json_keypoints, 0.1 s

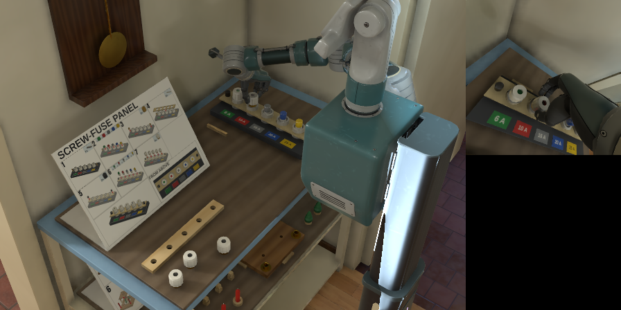R 596 -376 102, 0 0 -100, -5 -100 0, 33, tips 13 22 124, 24 70 125, 6 70 125, -10 43 55, -22 42 51. Base. Camera -354 931 1309, 46 -58 -67, -79 -62 0
{"arm": {"points": [595.8, -375.7, 222.4, 597.7, -349.5, 102.3, 594.9, -402.4, 102.4], "thumb": [13.1, 22.0, 124.4], "index": [23.9, 70.0, 125.1], "middle": [5.6, 70.1, 125.1], "ring": [-9.9, 43.2, 55.4], "little": [-21.7, 41.8, 50.7]}, "base": [0.0, 0.0, 0.000]}

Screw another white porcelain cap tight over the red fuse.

{"arm": {"points": [593.2, -376.2, 225.5, 581.2, -349.3, 105.5, 606.1, -402.8, 105.5], "thumb": [13.5, 18.6, 124.3], "index": [23.9, 72.0, 125.0], "middle": [5.7, 73.3, 125.1], "ring": [-10.1, 43.5, 55.3], "little": [-21.1, 41.3, 51.5]}, "base": [-0.1, 0.0, 0.000]}
